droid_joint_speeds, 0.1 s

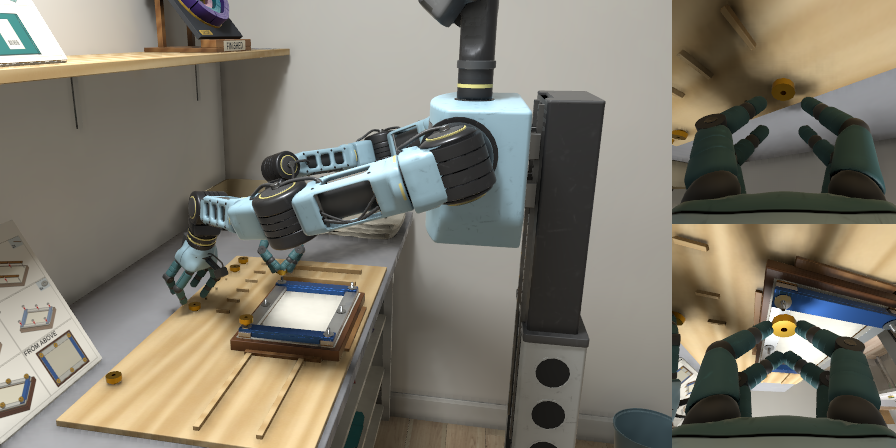R joints 61 45 -72 102 -92 76 36, 445 -99 918, -10 39 -91, -97 -25 0, 20, tips 18 -18 131, 19 18 131, -19 6 127, -19 -7 127. L joints 70 2 -83 49 -117 59 110, 631 -28 874, 35 -20 -92, 51 86 0, 34, tips 18 25 131, 19 -25 131, -19 -26 131, -19 25 131. Torso joints 735. Base. Camera 56 1143 1403, 20 -94 -29, -98 -21 0

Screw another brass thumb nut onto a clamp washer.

[-0.01, 0.02, 0.01, -0.05, 0.02, -0.01, -0.07, 0.95, 0.000, 0.000, 0.000, 0.000, 0.000, 0.000, 0.000, 0.000, 0.000, 0.000, 0.000, 0.000, 0.00, 0.00, 0.00, -0.01, 0.00, 0.00, 0.00, 0.70, 0.000, 0.000, 0.000, 0.000, 0.000, 0.000, 0.000, 0.000, 0.000, 0.000, 0.000, 0.000, 0.000, 0.000, 0.000, 0.00]
